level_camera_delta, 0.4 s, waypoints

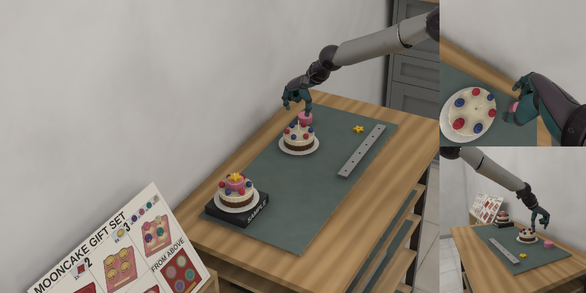R 160 1095 1746, 0 100 0, -77 0 64, 37, tips 15 11 124, 15 83 125, 6 43 73, -10 40 65, -22 40 59. Camera 1191, -5 57 82, 100 8 0

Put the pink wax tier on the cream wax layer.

R531538563500521501501t500499500i500501500m500500501r500500500l501500501
